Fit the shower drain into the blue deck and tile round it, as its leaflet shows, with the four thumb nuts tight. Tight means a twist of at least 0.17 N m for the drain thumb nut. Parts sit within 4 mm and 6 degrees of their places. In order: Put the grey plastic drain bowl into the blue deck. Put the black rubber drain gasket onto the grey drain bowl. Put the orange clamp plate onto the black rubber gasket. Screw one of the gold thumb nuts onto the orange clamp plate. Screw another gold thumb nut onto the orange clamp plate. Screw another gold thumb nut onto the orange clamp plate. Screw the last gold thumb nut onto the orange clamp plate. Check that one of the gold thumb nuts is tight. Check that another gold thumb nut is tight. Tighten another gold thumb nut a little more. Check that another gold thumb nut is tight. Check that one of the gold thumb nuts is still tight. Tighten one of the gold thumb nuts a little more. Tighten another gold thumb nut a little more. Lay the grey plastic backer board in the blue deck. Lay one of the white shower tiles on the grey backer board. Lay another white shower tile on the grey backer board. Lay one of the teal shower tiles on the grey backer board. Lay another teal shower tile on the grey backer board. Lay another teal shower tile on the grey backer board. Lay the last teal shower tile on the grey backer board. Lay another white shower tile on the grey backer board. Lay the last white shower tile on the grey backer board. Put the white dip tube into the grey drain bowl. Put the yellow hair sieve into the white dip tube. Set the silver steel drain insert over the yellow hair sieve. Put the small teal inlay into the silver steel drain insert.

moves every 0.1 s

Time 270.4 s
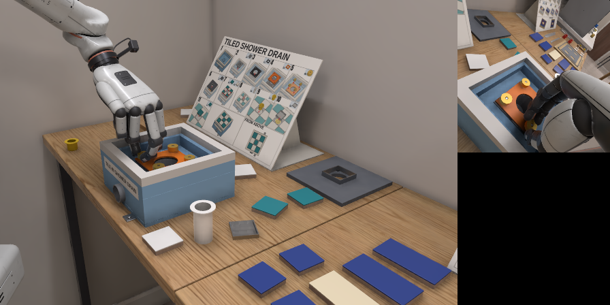C524 R452599473500600500577500436013t516550675i533582677m509586678r486560580l469559572e388488404

hold
R500500498500506500500
R500500498500514500500
R500500499500514500500t514527490
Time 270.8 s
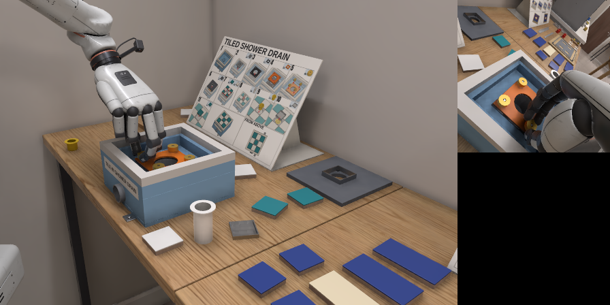C524 R452599473500600500571500430013t516550675i533583677m509586678r486561580l469559572e389489406

hold
hold
Rt511519494i498492497m499489495
R500499498t503506499i499498499m500497499
Rt500499500i500501500m500501500
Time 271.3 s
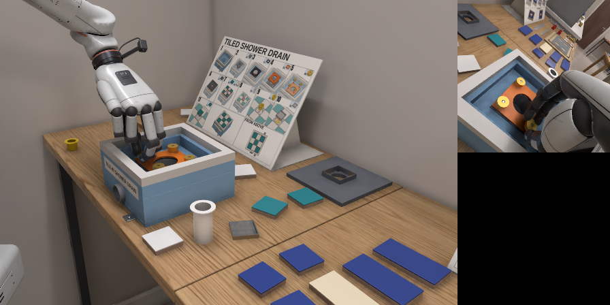C524 R452599473500600500567500426015t515549675i534583677m509587678r486561580l469559572e390490408

Rt500499500i500502500m500501500
Rt501499500i500502500m500502500
Rt501499500i500502500m500503500
R500498500t501499500
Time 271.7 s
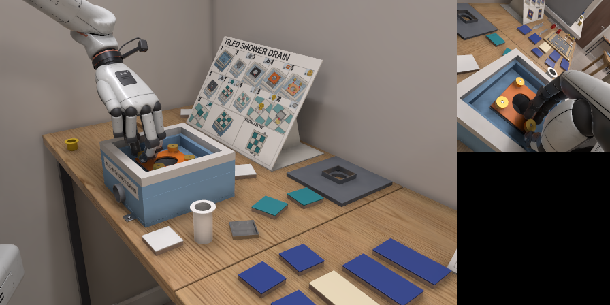C524 R452599472499600500567500425020t515547675i534586677m509589678r486561580l469559572e390490408

R501490500t501499499i500501500m500501500
R504483502500497500500
R510486506500486500500t502498500r500499502l501498503
R516495510500475500500t503497502i500502501r500499505l500498505
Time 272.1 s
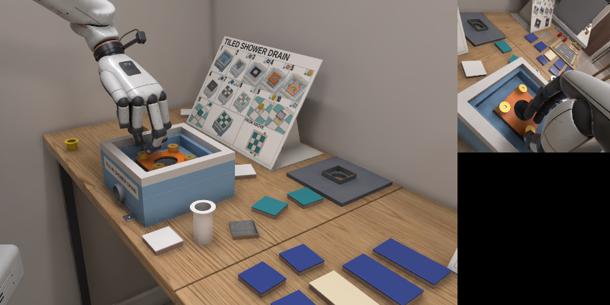C524 R456594475499600500577500436022t517546675i534587677m509590678r486560581l469558573e389489405

R517498511500470500500t504497502r500496507l501496506
R515499510501470499500i500503501r500498508l501498507
R515499510501470499500r500500506l501500505
R515499510501470499500t501500500r500501505l501500505
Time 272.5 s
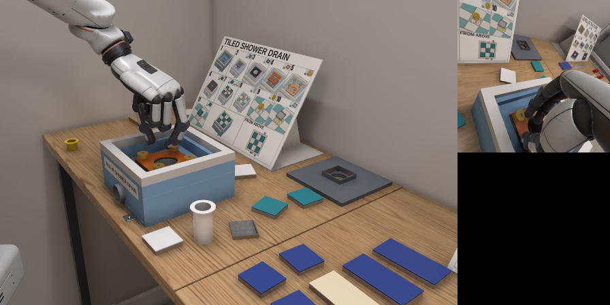C524 R462594479499600499596501471026t520543676i534590678m509590678r486558589l470555581e388487399

R515500510502474499500r500500503
R514503509502478499500t501500500r500500502l500500502
R509508506501488499500r500499502l500500501
R503512502l500500501
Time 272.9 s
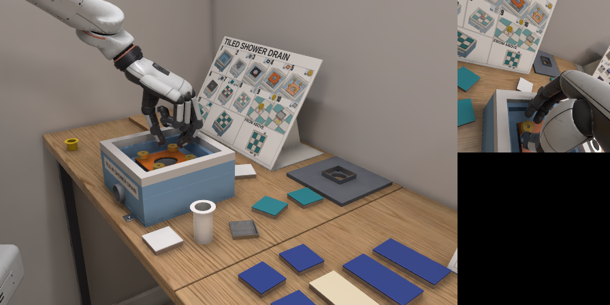C524 R468597483499600499600501502026t521543676i534590678m509590678r486558593l470555584e388487397

R500510500
hold
hold
hold
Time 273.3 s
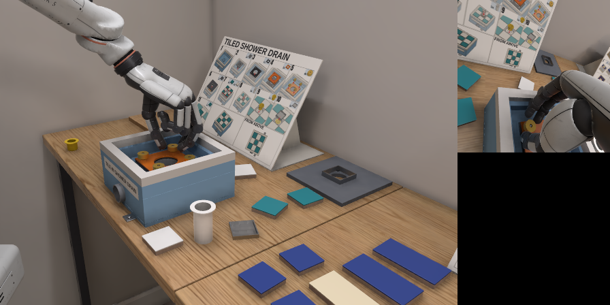C524 R468598483500600500600500501026t521543676i534590678m509590678r486557594l470555584e388487398

R500500499t500502500i500497500m500497500
R500501499500499500500t500508500i500491500m500492500
Rt500502500i500498500m500499500
R500500499501503500500t501512497i499494498m500495498r500500498l501501498
R500500500501521500500t502520493i498493496m499492495r500500496l501501496
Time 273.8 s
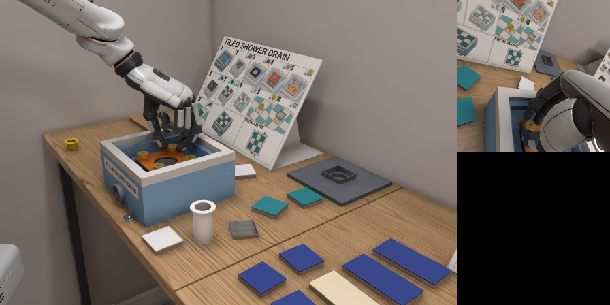C524 R468599483499600500600501502018t521546677i534585678m509587678r486557594l470555584e388487398

R500500500500539501500t502521493i498491497m499490496r500500496
R500500501499534500500t503521493i498491497r500500496l501501496
R500500500499517500500t506524492i498490497m500489496r500500496l501501497
Rt508527490i498489496m500487494r500500496l501501497
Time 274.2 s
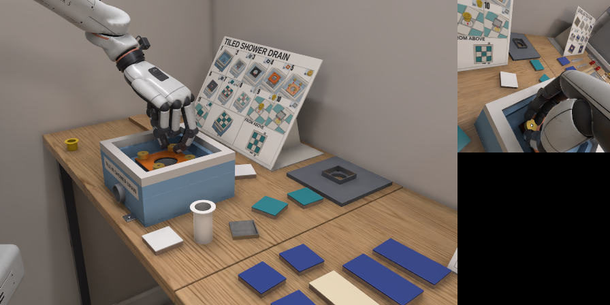C524 R468599484500600501591500460015t517549676i533583677m509586677r486557588l470557579e392490408

Rt509528490i498489496m499485494r500501496l500501497
Rr500501496l500500497
R500500499500514500500r499501496l500501497
R501500499500535501500
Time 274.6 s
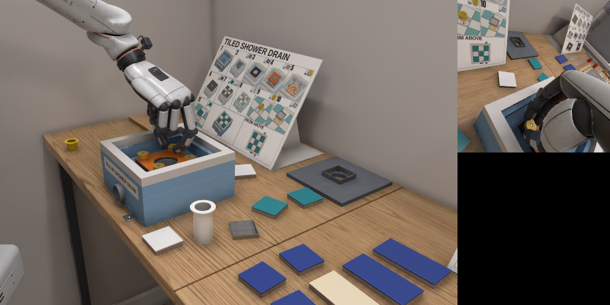C524 R468599484500600501588501452014t518549676i534583677m508586677r486558583l470558575e393491410

R500500500499536501500t509528489m500486493r499501497l500501497
R500500500499519500500
R500500499500506500500
Rt509525491i497489496r500502499l500501499
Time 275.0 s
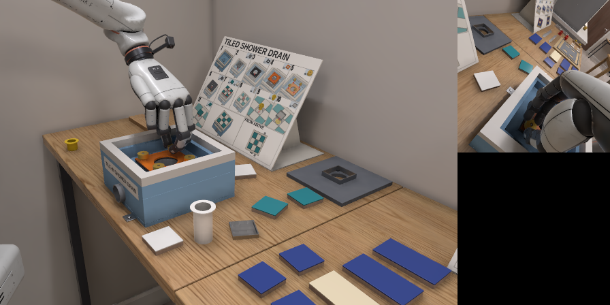C524 R468599484500600500568501426012t519551675i534582677m509586677r486558580l469559573e398495419

hold
R500500498500513500500
R501500498500535500500
R501500499499541501500
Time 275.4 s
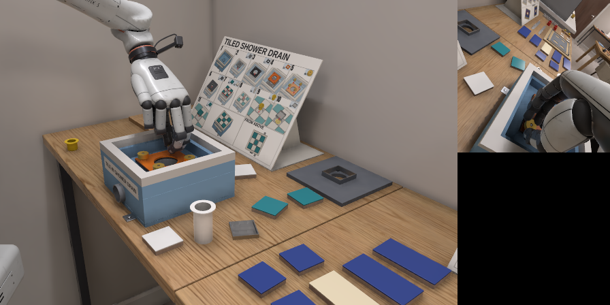C524 R468599484500600501549501413012t518551675i534582677m509586677r486560580l469560572e401499424

R500501499499524501500
Rt512526490m499484493r499501499
hold
hold
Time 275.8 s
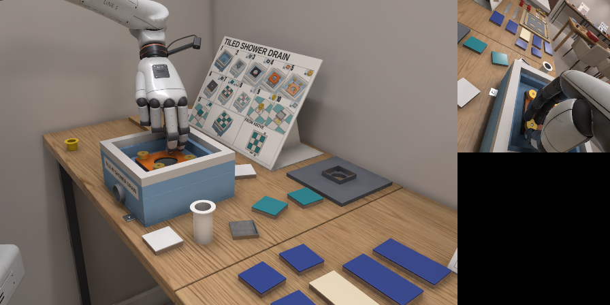C524 R468599484499600500530500405012t517552675i534581677m509587677r485561579l469560572e405502428

R498500498500509500500
R498500498500515500500t514525490r500501500
R498500498500512501500
hold
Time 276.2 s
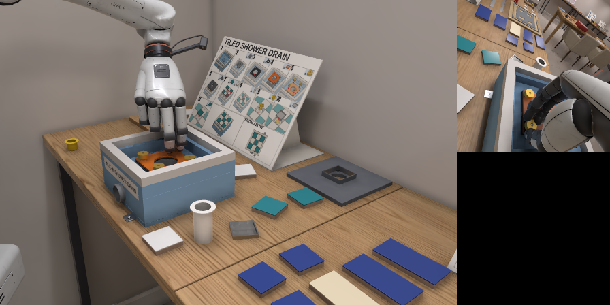C524 R468599484499600500518501402012t517552674i534582677m509587677r485561579l469560572e407504430

R498501498
Rt515525491m499483492
Rt512519494i498492497m499487494
R498500498t504507498i499497499m500495498
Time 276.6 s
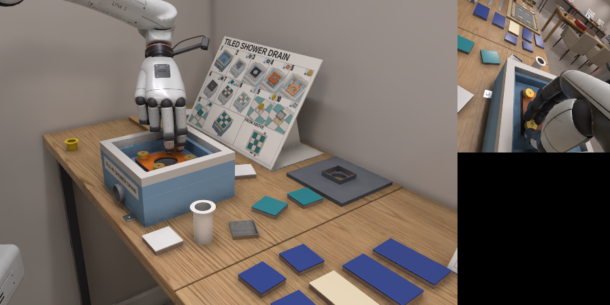C524 R468599484499600501517501401012t517551675i534582677m508587677r485561579l469560572e407505430

R498499498t500499500i500501500m500501500
Rt500499500i500502500m501502500
Rt501499500i500503500m500502500
Rt501498500i500502500m500502500
Ri499502500m500502500
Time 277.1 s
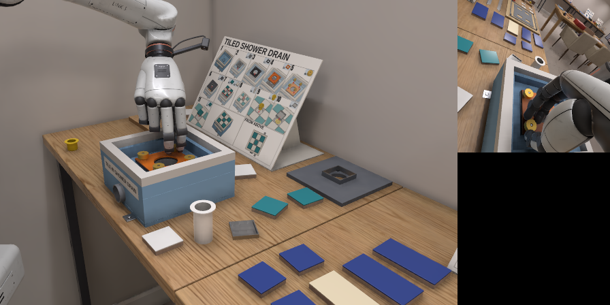C524 R468599484499600500516501401017t516549675i534585677m509589677r485561579l469560572e407505430

R499499499500500499500m500501500
R499498499500495499500m500499500
R499497499500489500500
R499496499500481500500r501500500l499500500
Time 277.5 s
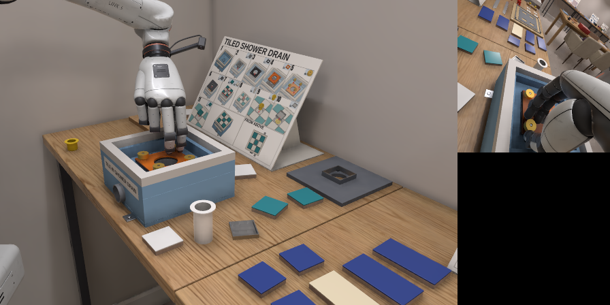C524 R468598484499600500524500403020t517548675i533587677m508590677r485561579l469560572e406503429

R499496499500474500500
R499495499500471499500i500499500
R499495499500470499500t502498500i500501500r499499502l501500502
R499496499501471499500t503497501i500502500r499499505l502497506
